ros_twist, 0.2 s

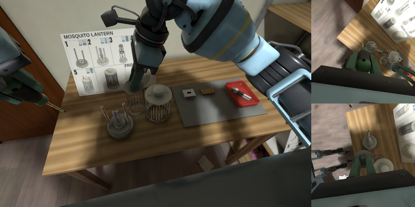R 464 -16 1070, 0 38 -93, 100 -2 -1, 16. L 403 191 1140, 35 4 -94, 46 -88 14, 32. Base. Head -12 52. Camera 172 -15 1339, 60 -13 -79, -21 -98 0

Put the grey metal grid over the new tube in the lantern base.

right_twist: {linear: {x: 0.076, y: 0.149, z: 0.046}, angular: {x: 0.00, y: 0.00, z: 0.00}}
right_gripper: {position: 0.012}
left_twist: {linear: {x: 0.000, y: 0.000, z: 0.000}, angular: {x: 0.00, y: 0.00, z: 0.00}}
left_gripper: {position: 0.000}
cmd_vel: {linear: {x: 0.000, y: 0.000}, angular: {z: 0.00}}
head: {pan: 0.00, tilt: 0.00}
